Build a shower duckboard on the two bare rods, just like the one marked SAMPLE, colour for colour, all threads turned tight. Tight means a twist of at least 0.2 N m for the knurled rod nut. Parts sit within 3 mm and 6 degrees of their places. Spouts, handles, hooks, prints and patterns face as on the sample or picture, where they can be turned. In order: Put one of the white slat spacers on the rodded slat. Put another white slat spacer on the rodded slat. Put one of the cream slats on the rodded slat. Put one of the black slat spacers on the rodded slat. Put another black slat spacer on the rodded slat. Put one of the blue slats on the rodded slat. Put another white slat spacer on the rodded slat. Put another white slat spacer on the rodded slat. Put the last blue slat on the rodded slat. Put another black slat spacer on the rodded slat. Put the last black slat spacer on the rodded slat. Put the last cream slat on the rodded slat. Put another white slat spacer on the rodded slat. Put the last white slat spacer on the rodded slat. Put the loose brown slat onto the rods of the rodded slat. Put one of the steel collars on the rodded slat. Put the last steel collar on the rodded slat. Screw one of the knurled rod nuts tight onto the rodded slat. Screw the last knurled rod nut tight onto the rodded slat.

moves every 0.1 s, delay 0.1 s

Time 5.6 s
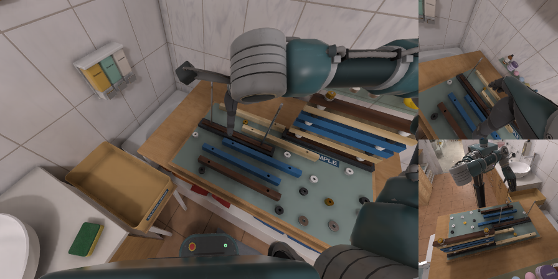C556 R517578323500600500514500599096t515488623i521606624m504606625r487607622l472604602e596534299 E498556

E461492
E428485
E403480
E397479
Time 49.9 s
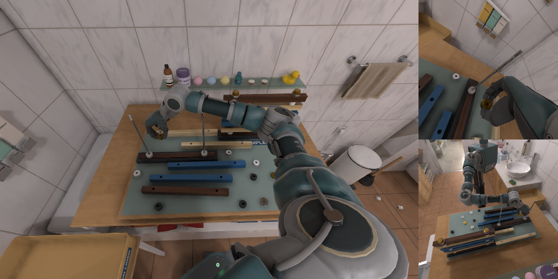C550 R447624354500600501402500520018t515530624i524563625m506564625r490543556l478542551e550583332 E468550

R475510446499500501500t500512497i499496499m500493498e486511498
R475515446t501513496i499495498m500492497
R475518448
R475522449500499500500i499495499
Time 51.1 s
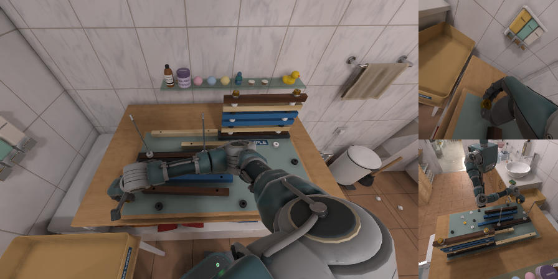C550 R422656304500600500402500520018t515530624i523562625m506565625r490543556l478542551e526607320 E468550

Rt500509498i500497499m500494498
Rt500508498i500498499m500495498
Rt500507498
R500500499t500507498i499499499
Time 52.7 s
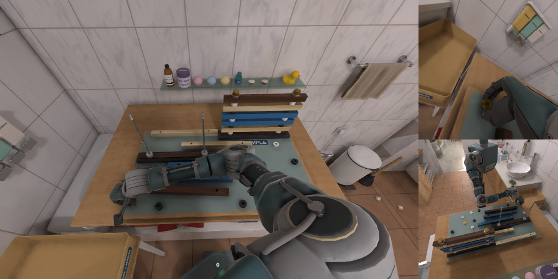C550 R422660303500600500402500520022t515529624i524564625m506567625r490543556l478542551e526608318 E468550

Rt500494500i500506500m500505500r500499501l500499501
Rt500493500i500507500m500506500r500499502l500499504
Rr500498506l500499503
Rr500499504l501499505
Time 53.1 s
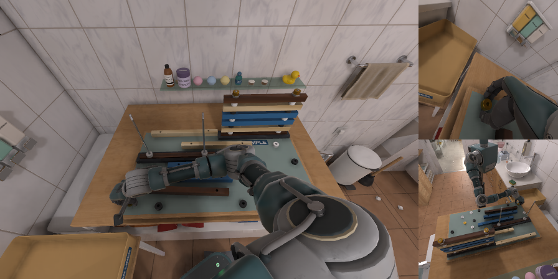C550 R422660303500600500402500520035t515522624i524571625m506573625r490541559l478540554e526608318 E468550

Rl501499504
Ri500501500r500500502l501499504
R500497499l500500502
R502485502501502499500r500500502l500500502
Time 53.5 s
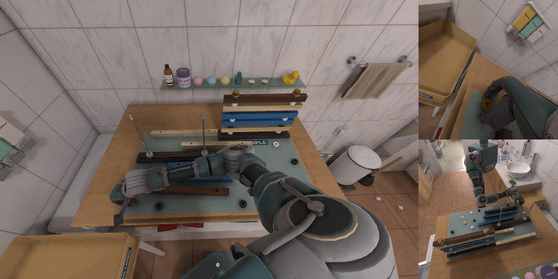C550 R422660303500600500402500520036t515521624i524573625m506573625r490541563l479539559e526608319 E468550

R506471507502505498500r500500502
R512461515502509497500r500500502
R518457521503512496500r500500502
R522458526504514495500e508479515
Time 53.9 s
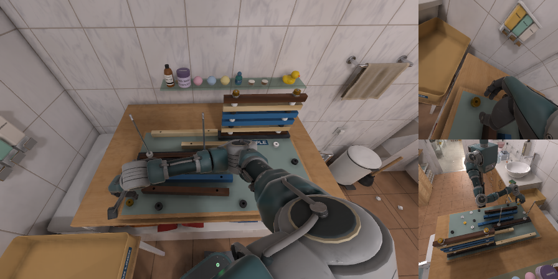C550 R427646309504600503405503530037t515521624i524573625m506573625r490541565l478539560e528603323 E468550

R524459528505515495500e507477515
R524462530505517494500
R525463531504517494500r500499500
R524466533504517494500
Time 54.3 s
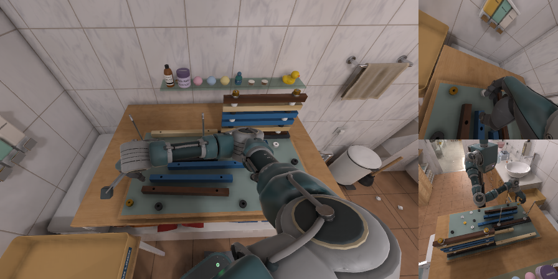C550 R437630322512599507414506551037t515521624i524573625m506573625r490541566l478539560e531595328 E468550

R523469536505518493500
R520472538505518493500
R518475541505518493500
R516479544505517494500e499479509
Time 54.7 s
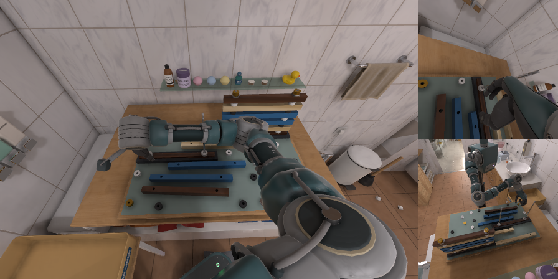C550 R446618338523597509431509572037t515521624i524573625m506573625r490540566l478539560e531588331 E468550

R514483547505517494500
R512486550506517494500
R509490551506517494500
R506493553505517494500
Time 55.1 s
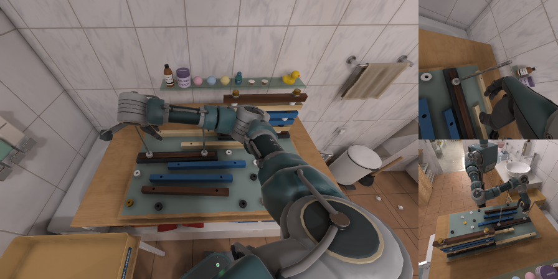C550 R452612358533594509451508587037t515521624i524573625m506573625r490540566l478539560e529581334 E468550

R504497554505516494500
R503500554505516494500
R504503554505515494500
R505507553505515495500
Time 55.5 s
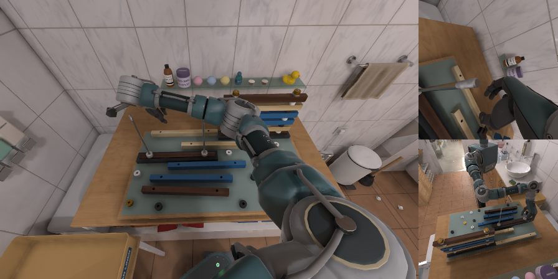C550 R454612381542590505473507596037t515521624i524573625m506573625r490540566l478539560e520576334 E468550

R506513552506515495500
R510523545506514495500
R513533535505512495500
R517543516504508497500e488512493
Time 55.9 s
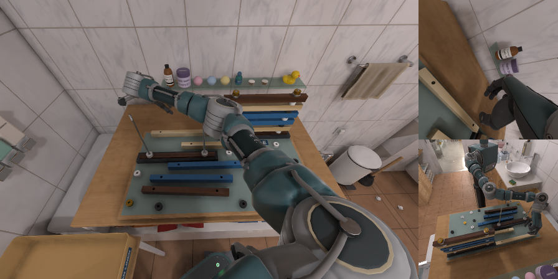C550 R458620400549587501494502600037t515521624i524573625m506573625r490540566l478539560e507575331 E468550

R519549498
R520551488501501500500
R518548486
R511539488
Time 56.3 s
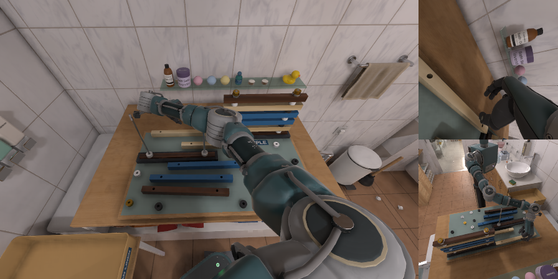C550 R466640398550586501498501600037t515521624i524573625m506573625r490540566l478539560e512584329 E468550

R506528491
R502514495
R501505497
hold
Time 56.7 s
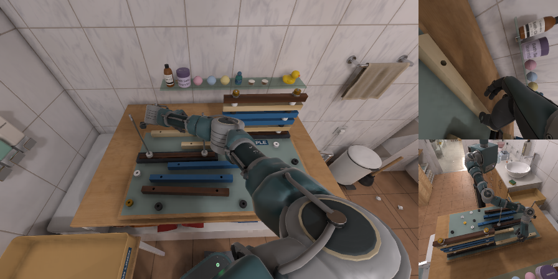C550 R467648396550586501497500600037t515521624i524573625m506573625r490540566l478539560e514588328 E468550

hold
R498511498
R497522498
R498525498
R499518499
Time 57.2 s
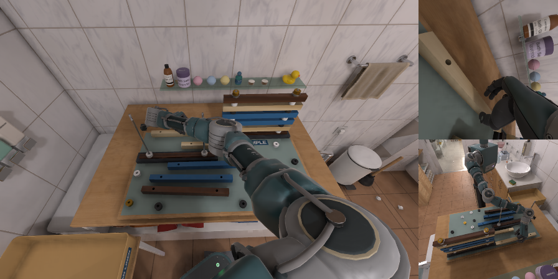C550 R467654396550586501497501600037t515521624i524573625m506573625r490540566l478539560e510591326 E468550

R500510498
hold
hold
hold
